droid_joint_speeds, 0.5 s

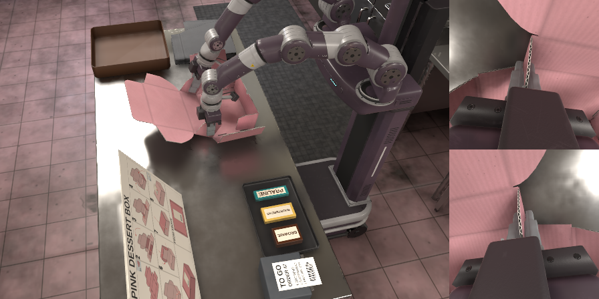R joints -4 48 20 75 0 11 0, 624 -150 42, 42 3 -91, 7 -100 0, 7. L joints -10 60 15 51 1 51 13, 604 90 42, 4 -2 -100, 6 -100 2, 6. Torso joints 767. Base. Camera 790 1062 1086, -16 -63 -76, -97 23 1

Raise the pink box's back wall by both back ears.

[0.00, 0.03, -0.05, -0.05, -0.01, 0.17, 0.01, 0.78, 0.00, -0.12, 0.09, 0.12, 0.01, -0.18, -0.03, 1.00, 0.000, 0.000, 0.000, 0.000]
